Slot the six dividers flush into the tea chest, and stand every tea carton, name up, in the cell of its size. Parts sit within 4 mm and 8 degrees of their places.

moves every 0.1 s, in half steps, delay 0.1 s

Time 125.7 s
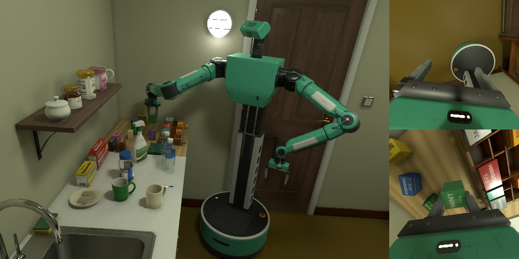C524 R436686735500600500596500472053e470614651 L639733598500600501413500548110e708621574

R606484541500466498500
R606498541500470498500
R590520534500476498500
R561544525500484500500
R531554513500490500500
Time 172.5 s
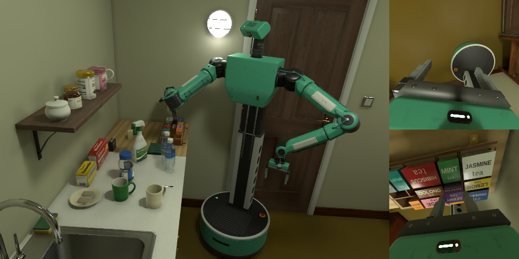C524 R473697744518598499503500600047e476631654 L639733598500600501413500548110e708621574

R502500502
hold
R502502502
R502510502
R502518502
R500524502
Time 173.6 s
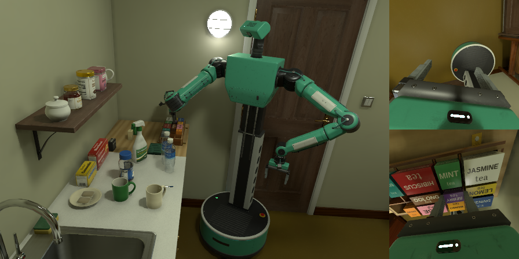C524 R473704744518598499503500600057e477634655 L639733598500600501413500548110e708621574

R500498502
R498496502
R484480499500508502500
R466466492500518502500
R435468483500532504500
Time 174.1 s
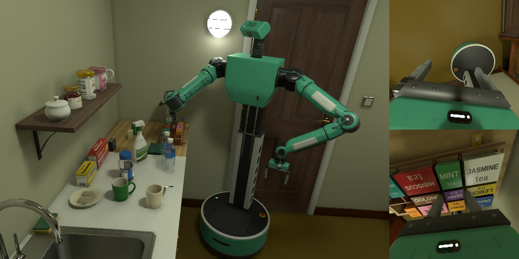C524 R471701743517598499507500600056e475630655 L639733598500600501413500548110e708621574

R409478476502544506500
R399488475502552506500
R401494475502556506503
R405496478504558506500
R409498480504556506500
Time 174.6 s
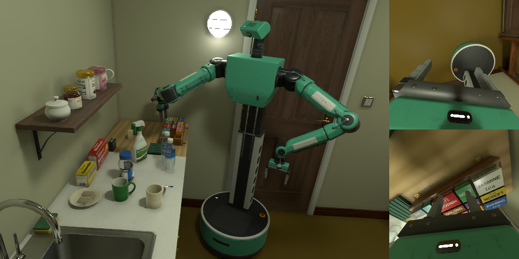C524 R447697737511599494548500588059e468617656 L639733598500600501413500548110e708621574

R411498480504556506500
R411498478504556506500
R411498480506556506500
R411500480506556506500
R407500478506556504500e492494510
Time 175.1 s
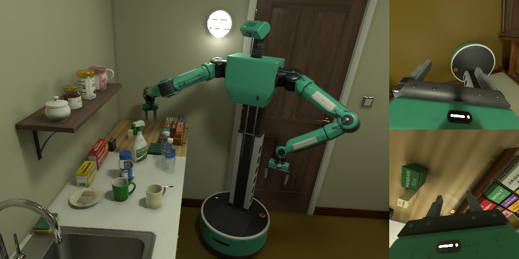C524 R423697731504600495585499553059e464611659 L639733598500600501413500548110e708621574

R403502477506556502500
R409508480506548502500
R423516482506540502500
R448522490504528502500
R470522493502516502500
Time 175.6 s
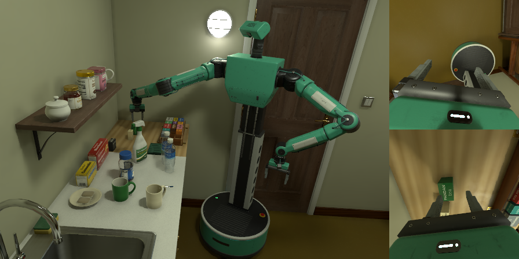C524 R400700726501600500599499512059e460613665 L639733598500600501413500548110e708621574

R490512500500508502500
hold
R502498502
R502498500
R502500500
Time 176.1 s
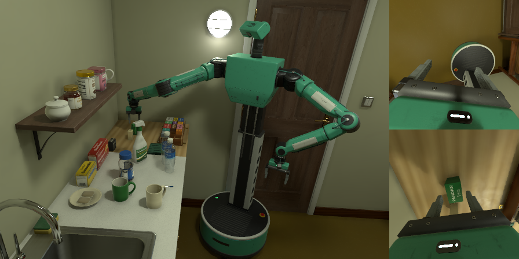C524 R397703725500600501600500507059e460614666 L639733598500600501412500548110e708621574

R502508500
R504520502
R504528502
R502532500
R502526500
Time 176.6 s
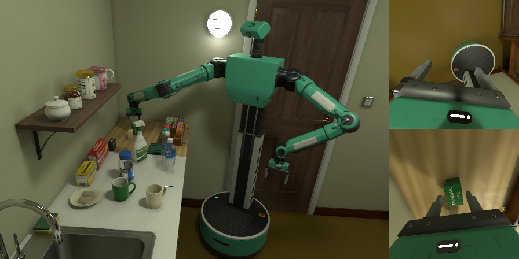C524 R398709725500600500600500507059e460617668 L639733598500600501413500548110e708621574

R502516502
R502506502
hold
hold
R502498502500500500476
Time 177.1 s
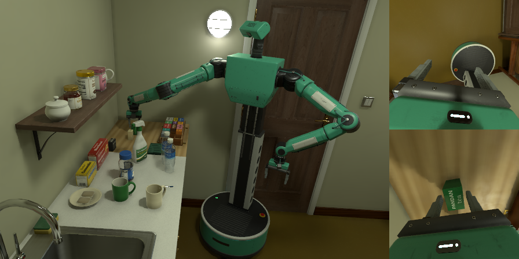C524 R398711725500600501600500507059e461619669 L639733598500600501413500548110e708621574

hold
hold
hold
R502482500
R502454500500500500492
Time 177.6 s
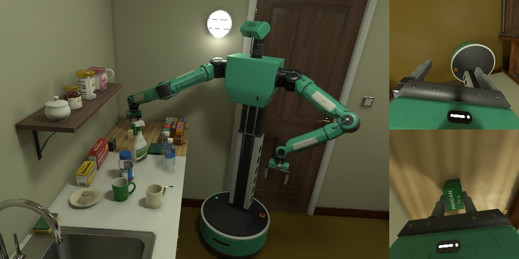C524 R397710725500600501600500507041e460618668 L639733598500600501413500548110e708621574

R510424498
R520404495
R545406484500502500500
R573424475
R596450466500504500500
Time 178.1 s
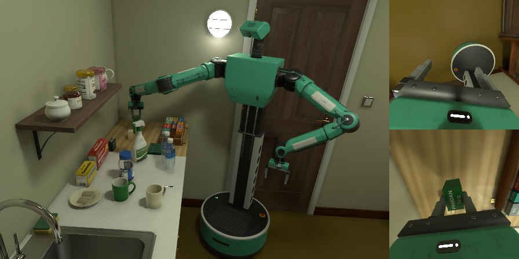C524 R406689722499600500600501506041e464604656 L639733598501600501412500548110e708621574

R606472463e556476423
R612488463500504498500e559488429
R612494463
R612496463500504498500
R612496463500504498500
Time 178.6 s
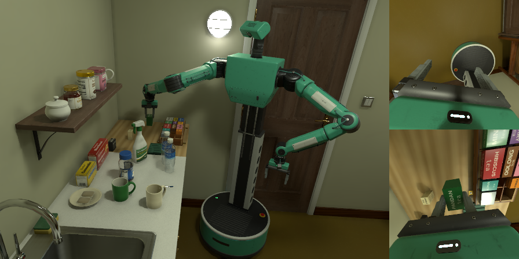C524 R434685712499600500600501503041e479599638 L639733598500600501413500548110e708621574

R612496461500504498500
R612496461
R612496463500502498500
R612496463500504498500
R610500463
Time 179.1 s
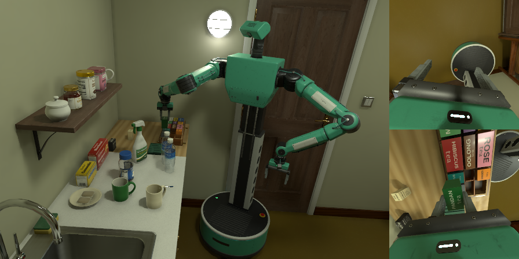C524 R463684701499600500600501500041e499595624 L639733598500600501412500548110e708621574

R610506465500504498500
R591522470
R561546481
R530558491e522534497
R510550500498500500500
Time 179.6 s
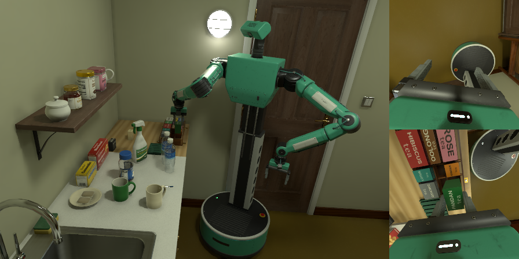C524 R483692694500600500600500498041e515599617 L639733598500600501413500548110e708621574

R500532502
hold
hold
hold
R500502504
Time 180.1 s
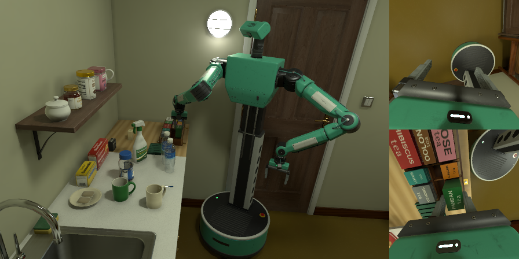C524 R483696694500600500600500498041e515602618 L639733598500600501413500548110e708621574

R498508504
R498518504
R500522502
R500516502
hold
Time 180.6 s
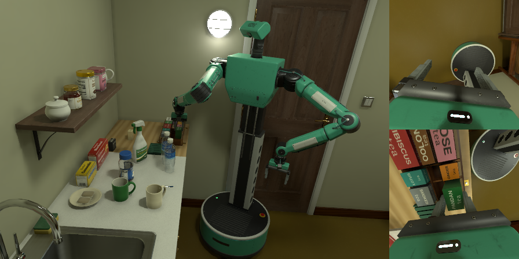C524 R483700694500600500600500498041e515605618 L639733598500600501413500548110e708621574

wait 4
R498498504
hold
hold
hold
R500514502
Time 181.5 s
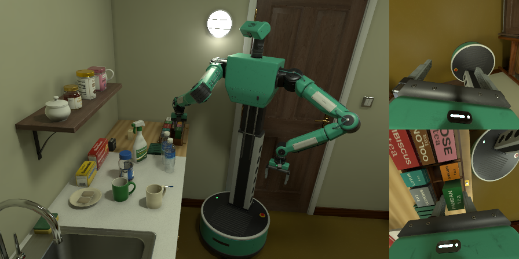C524 R483700694500600500600500498041e515605618 L639733598500600501413500548110e708621574

R500530502
R500538504
R500534504
R500526504
R500516502500500500510
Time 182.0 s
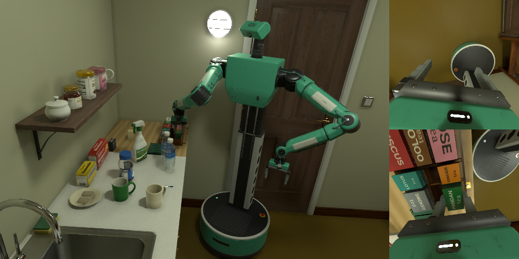C524 R483708694500600500600500498041e515611619 L639733598500600501413500548110e708621574

R500506502500500500509
hold
hold
R500496502
R498474502
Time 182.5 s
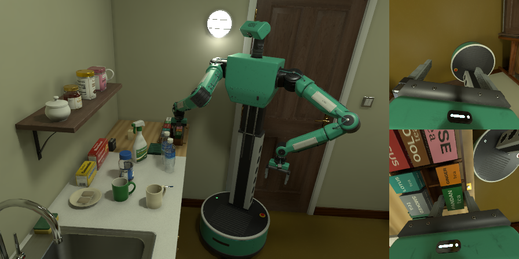C524 R483709694500600500600500498050e515611620 L639733598500600501412500548110e708621574

R492450500500498500500
R460444490502488500500
R425456478502476500500e484458497
R403474471504468500500e478470503
R395488469504464500527
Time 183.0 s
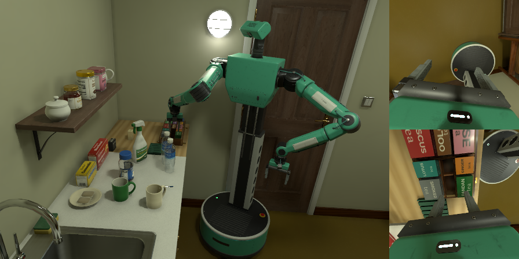C524 R470698690499600502599500513050e513602619 L639733598500600501412500548110e708621574

R391496469504460500500
R393496469504458502500
R395498469504456504500
R395498467504456504500
R393500467506454504500
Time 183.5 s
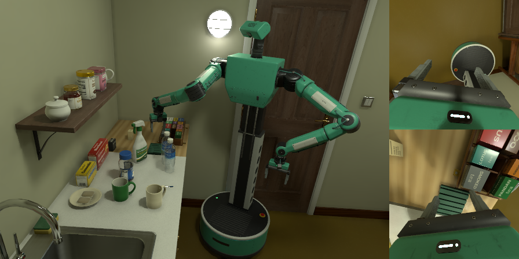C524 R442697681497600505587500549077e506605622 L639733598500600501413500548110e708621574

R393500467506452504500
R391500467504452504500
R393498467502452504500
R393498467502452506500
R393498467502454506500
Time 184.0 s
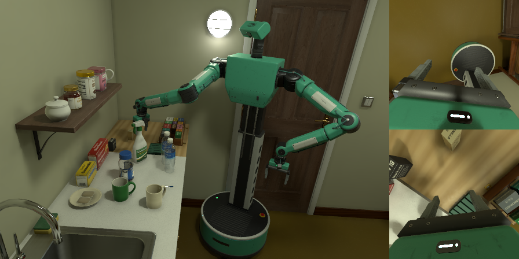C524 R413697671491599508557499582077e496610628 L639733598500600501413500548110e709621574

R393498467502456506500
R394498465500458506500
R394500465500460506500
R395504467500462506500
R405510470500468506500
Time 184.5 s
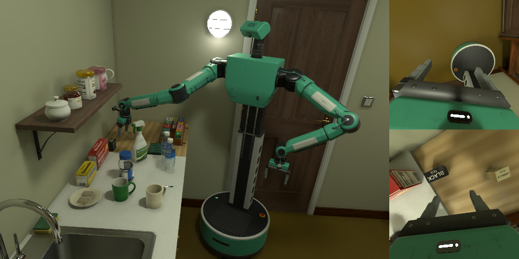C524 R385697662485599505523498597077e480615641 L639733598500600501413500548110e709621574

R421516474498476506500
R447520483498484504500
R472520491498490504500
R490514496498494502500
hold
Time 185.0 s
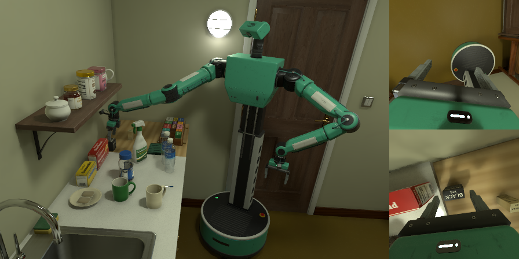C524 R372702657482598503508498600077e471619653 L639733598500600501412500548110e709621574

hold
hold
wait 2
R504496502
hold
hold
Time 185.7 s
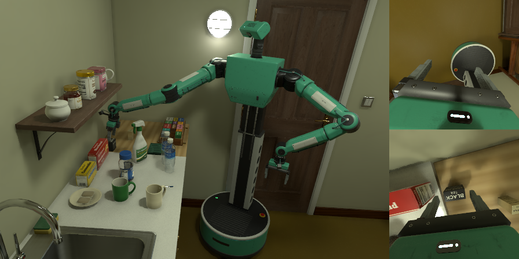C524 R372702658482598503508499600077e471619653 L639733598500600501413500548110e708621574

hold
R504510502
R504522502
R504532502
R502536500
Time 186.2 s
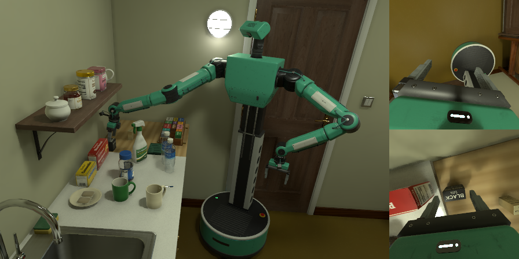C524 R373705658482598503508499600077e470621655 L639733598500600501413500548110e709621574

R502528500
R504518502500500500476
hold
hold
hold
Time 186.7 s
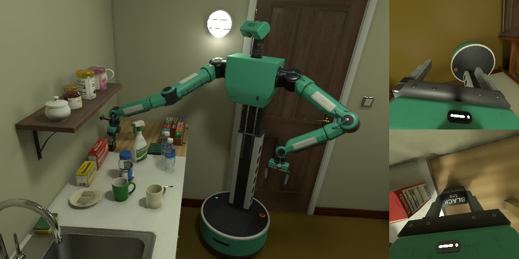C524 R373711657482598503508499600059e470624657 L639733598500600501412500548110e709621574

R502494502
R502472502498508500492
R506444504498520500500
R518420507500538500500
R533408514502552500500
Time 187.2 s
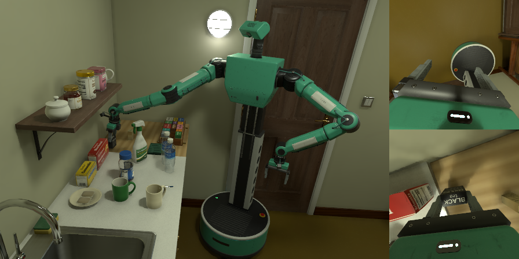C524 R374701658483598504523500597059e472619651 L639733598501600501413500548110e708621574

R549416520502560500500
R561434527500562500500
R571456531502562498500
R573472531502562498500
R575486532502562498500
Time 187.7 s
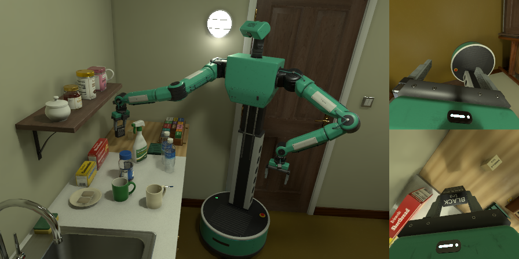C524 R389686664487598513571500571059e484610636 L639733598500600501413500548110e709621574

R575492532500562498500
R573496531500562500500
R573496531500562500500
R571496529500562498500
R571496529500562498500
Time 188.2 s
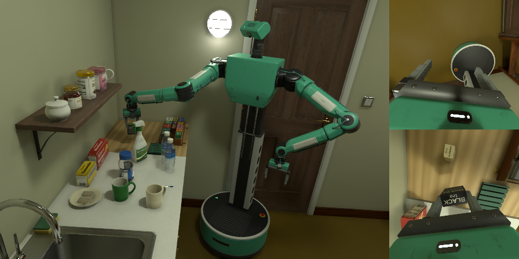C524 R408685672495598517598501522059e494608628 L639733598500600501413500548110e708621574

R569498527502562498500
R569498527502562498500
R569496527500562498500
R569496527500562500500
R569496525500562500500
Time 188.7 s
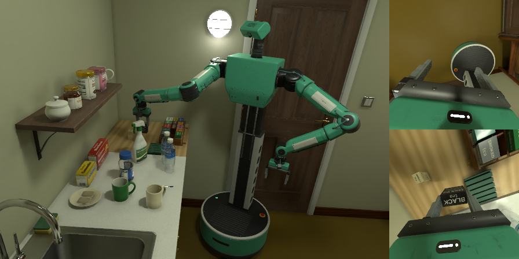C524 R426684678505598517594501466059e500606624 L639733598500600501413500548110e708621574

R569496527500562498500
R571496527500560498500
R573496527500560498500
R575496528500562500500
R577496528500562500500
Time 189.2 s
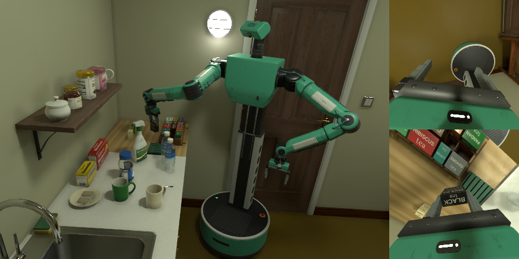C524 R445684685514598511561501420059e505602622 L639733598500600501413500548110e708621574

R579496530500560500500e508480494
R583500532498560498500
R590506534498560498500
R588516534500558498500
R565536525500544500500
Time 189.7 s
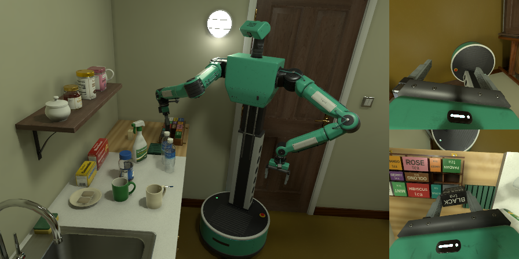C524 R468685693518598502509500400059e506599620 L639733598500600501412500548110e708621574

R537554516500526500500
R514552509
R502538504
R500518502500500500500
hold
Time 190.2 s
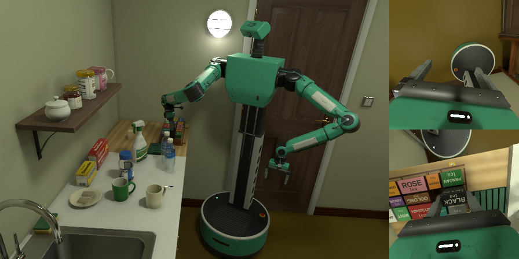C524 R472696694518598500498500400059e506606622 L639733598500600501413500548110e708621574

hold
hold
hold
hold
R498500502
R496500502
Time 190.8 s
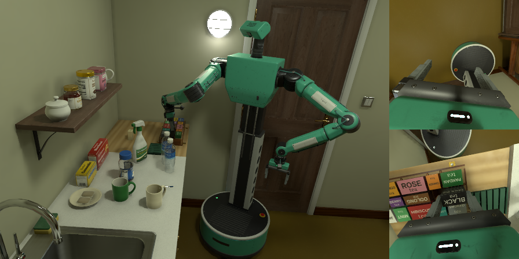C524 R472696694518598500498500400059e506606622 L639733598500600501413500548110e708621574

R498500504
hold
hold
hold
R500504502
R502508502
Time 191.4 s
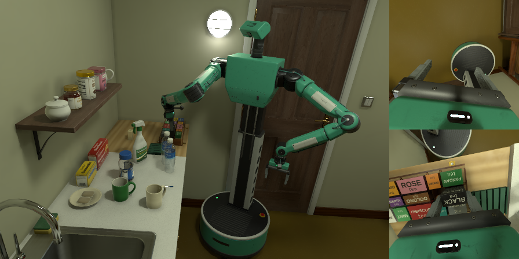C524 R472696694518598500498500400059e505606622 L639733598500600501413500548110e708621574

R502516502
R500520502
R500514502
hold
R500500502
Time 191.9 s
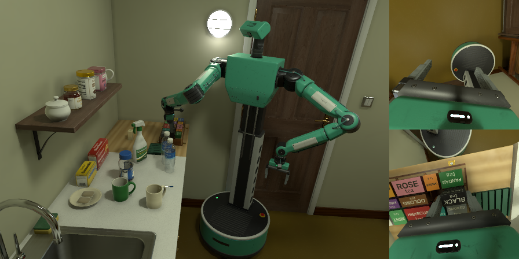C524 R472700694518598500498500400059e506608622 L639733598500600501413500548110e708621574

hold
R500502504
R500514504
R500528502
R500534502
R500534502
R500526502
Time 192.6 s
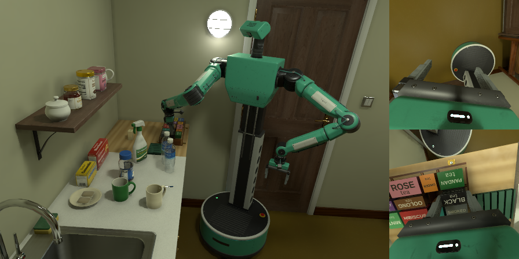C524 R472706694518598500498500400059e505613624 L639733598500600501413500548110e708621574

R500516502500500500510
hold
hold
hold
R500496502
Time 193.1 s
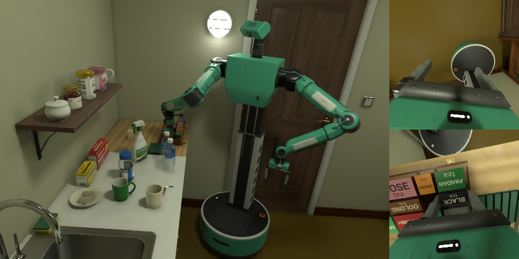C524 R472709694518598500498500400069e505614624 L639733598500600501412500548110e708621574

R500474502
R494450504500496500500
R460446506500480502500
R423456510500462504500
R403474511498450506500
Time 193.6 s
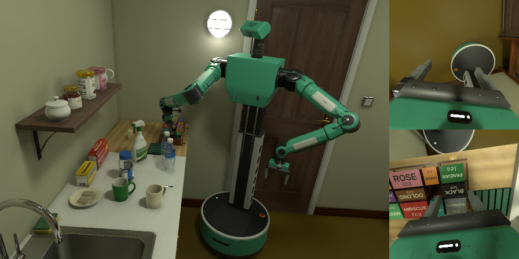C524 R464699695516599502512500401069e503609624 L639733598500600501413500548110e708621574

R399488511498446506478
R403496511498446506500
R409498510498446506500
R415500510496446506500
R418500508496444508500
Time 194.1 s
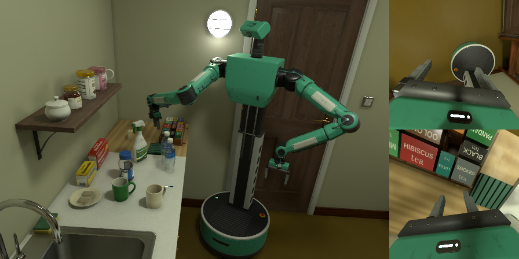C524 R440697697510599506558500419047e494614630 L639733598500600501413500548110e708621574

R418498508496446508500
R416498506496446506500
R416498508494446504500
R414500508494446504500
R408502508494446504500
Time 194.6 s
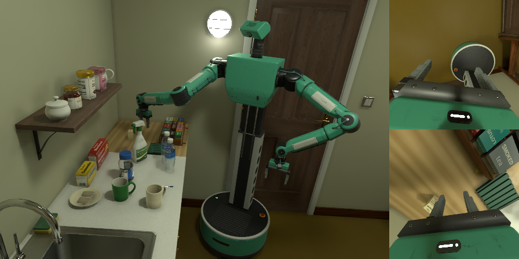C524 R417697699503600505590500457047e484618639 L639733598500600501413500548110e708621574

R408504508494446504500
R414510508494452504500
R424516506494462504500
R448520504496474502500
R472520503498484502500
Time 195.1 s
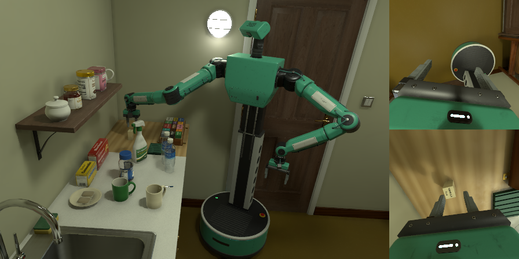C524 R396701700501600501600499495047e472622653 L639733598500600501413500548110e708621574

R490514502
hold
hold
hold
hold
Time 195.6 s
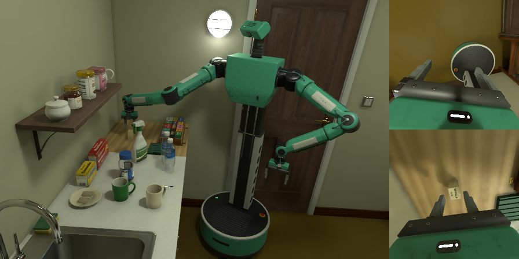C524 R395703700500600501600500498047e471623655 L639733598500600501413500548110e708621574

hold
R504498500
hold
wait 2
R502504502
R502512502500498500500
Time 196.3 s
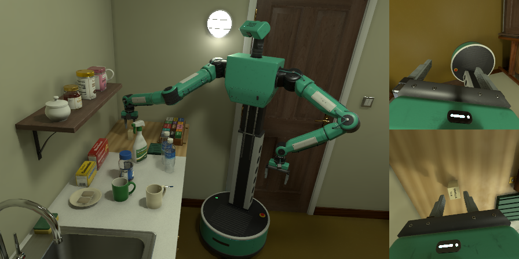C524 R395703700500600501600500497047e472623654 L639733598500600501413500548110e708621574

R502520502
R502522500
R502518502
R502510502
R502504502
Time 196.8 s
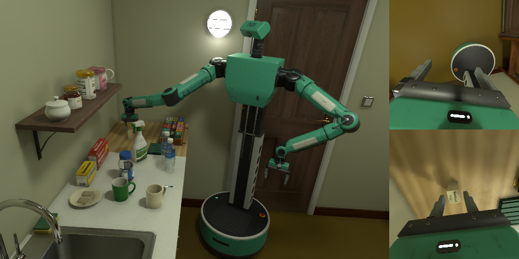C524 R395708700500600501600500498047e472626656 L639733598500600501413500548110e708621574

hold
hold
R500498500500500500476
hold
hold
